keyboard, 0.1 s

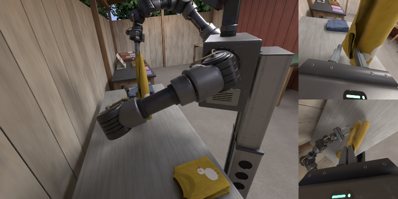R -89 133 939, -10 97 -23, 40 25 88, 3. L -126 439 885, 19 31 93, 98 0 -20, 39. Base. Camera 680, -4 45 89, 100 9 0

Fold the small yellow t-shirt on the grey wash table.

R> x2 L> d1 f3 w3
